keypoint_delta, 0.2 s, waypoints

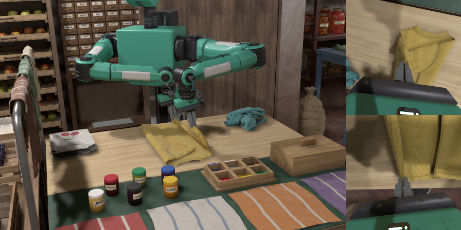R -20 633 1851, 14 99 5, -93 15 -33, 4. L 60 569 1552, 14 99 6, -93 15 -33, 3. Base. Camera 1462, -1 32 95, 100 4 0

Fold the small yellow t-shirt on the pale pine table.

R488501496511498503502501500 L470506490510499504502499501 B500500500
